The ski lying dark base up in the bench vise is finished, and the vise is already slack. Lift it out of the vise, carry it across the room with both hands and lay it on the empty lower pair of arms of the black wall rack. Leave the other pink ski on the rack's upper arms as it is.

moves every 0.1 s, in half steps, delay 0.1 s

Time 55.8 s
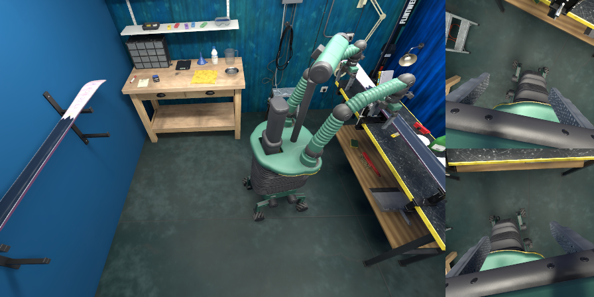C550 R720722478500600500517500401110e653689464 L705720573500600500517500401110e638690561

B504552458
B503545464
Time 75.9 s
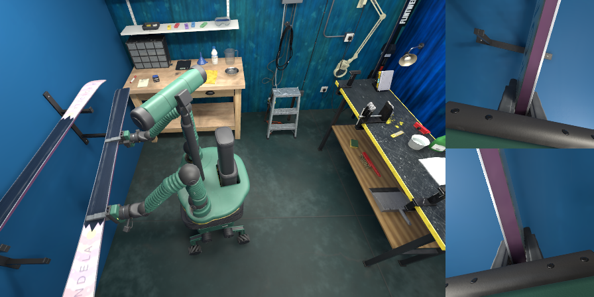C550 R303734468401500483500600501017e436688489 L322735345401500484500400500014e456688373

B553506462
B547506466
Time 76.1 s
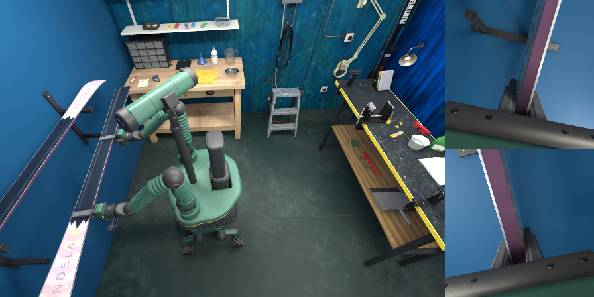C550 R292735474401501489500600501017e427688487 L305735350400500490500400500014e439688370

B541505471
B534505476
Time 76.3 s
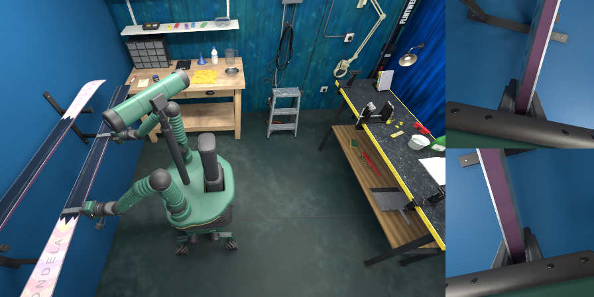C550 R285735479400500495500600501017e420688485 L291735354400500495500400500014e425688367

B526504482
B517503488
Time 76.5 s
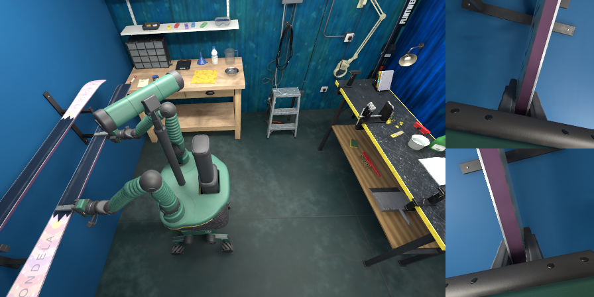C550 R280734483400500498500600501017e414688484 L281735358400501499499400500014e415688366

B509501494
hold
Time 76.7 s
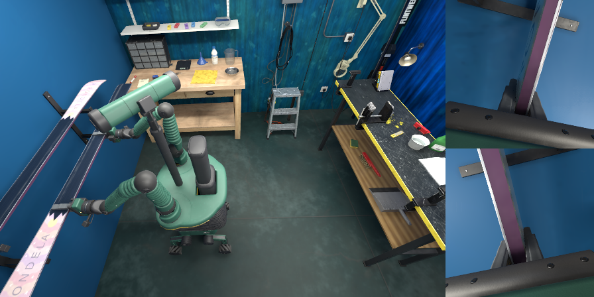C550 R278735484400500500500600501017e411688483 L277735360400500500500400500014e410688366

hold
hold
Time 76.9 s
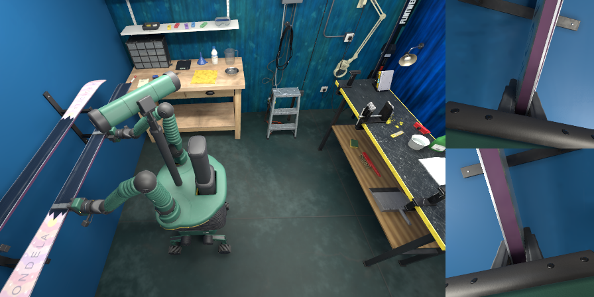C550 R278734485400500500500600501017e410688483 L277735360400500500500400500014e409688365

hold
hold
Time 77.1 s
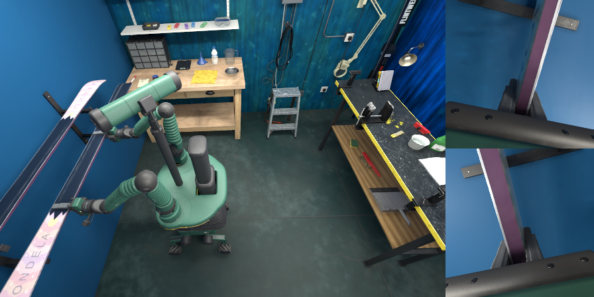C550 R278734485400500500500600501017e410688483 L278735360400500501500400500014e409688365

hold
hold
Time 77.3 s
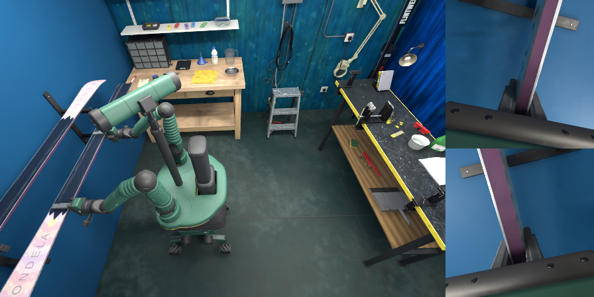C550 R278734485400500500500600501017e411688483 L277735360400500500500400500014e409688366

hold
R498498500500500500500 L498496500500500502500
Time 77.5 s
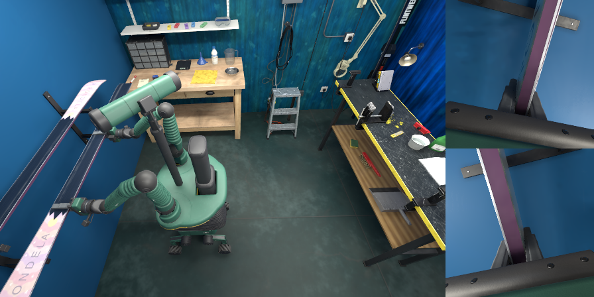C550 R278734485400500500500600501017e410688483 L278735360400500501500400500014e409688366

R490502501 L490504501
R476514499 L476512499
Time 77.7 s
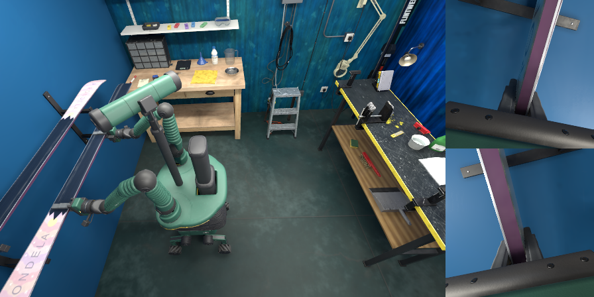C550 R277735485400500499500600501017e409688483 L277735360400500501500400500014e408688366

R462522500 L462520500
R446532501500502500500 L446534501
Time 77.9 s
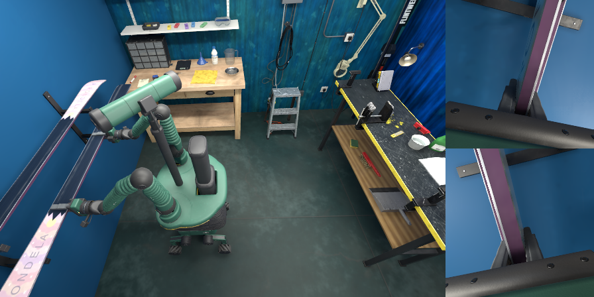C550 R274737485400500499500600501017e405688479 L274737360400500501500400500014e403688369

R434542501 L432540500
R424550502 L422546500
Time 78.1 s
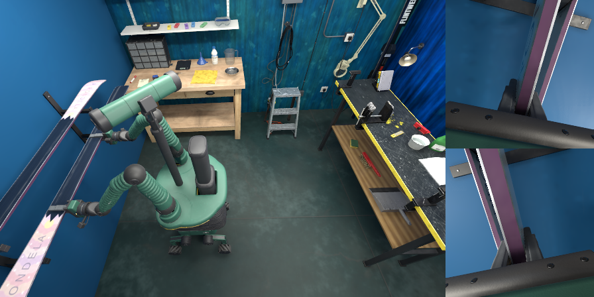C550 R267742485400500499500600501017e395688472 L267742360400500501500400500014e394689375

R420552502 L418552500
R420556502 L418554500
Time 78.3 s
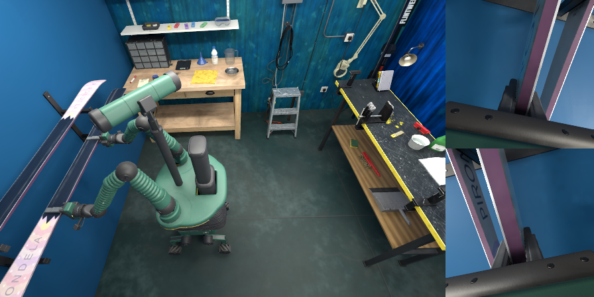C550 R258748485400500499500600501017e382692463 L258748360400500501500400500014e381693382

R422556502498504500500 L418550500
R422554502e406574469 L418550500e405574527
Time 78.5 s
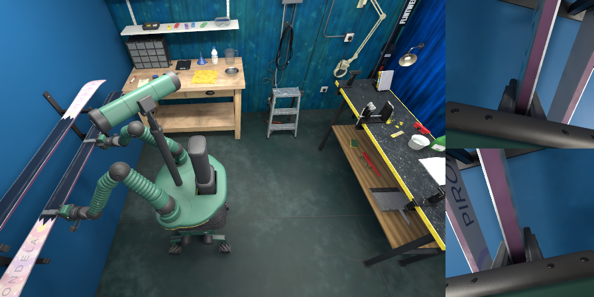C550 R249755485400500499500600501017e370699458 L248755361400500501500400501014e369699387

R422552502e415576476 L420552500502500500500e415578521
R424552502 L424550500
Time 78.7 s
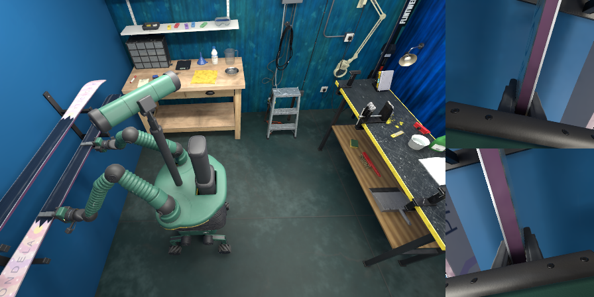C550 R240761485400500500500600501017e360706454 L238761361400500501500400500014e359707390

R432550504 L430550502
R452548505 L448548501
